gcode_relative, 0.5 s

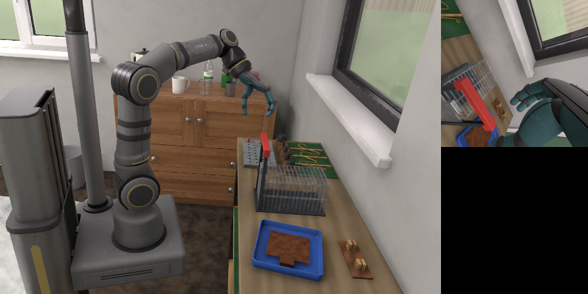R 406 101 299, -11 -38 -92, 95 -30 1, 52, tips 12 8 105, 18 72 105, 2 73 105. Base. Camera 64 -753 621, 24 87 -43, 97 -24 6

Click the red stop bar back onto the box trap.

G91 G1 X-6.6 Y1.4 Z9.9 A0.0 B0.0 C0.0 S52.8
